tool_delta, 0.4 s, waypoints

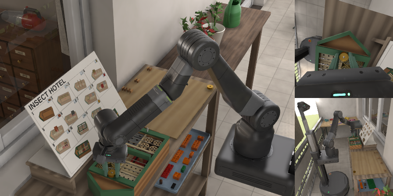R -128 1054 1033, 0 100 0, -99 0 15, 29. Base. Camera 1995, 0 58 82, 100 0 0

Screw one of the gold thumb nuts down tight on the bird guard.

R500501500500500513492 B500499500
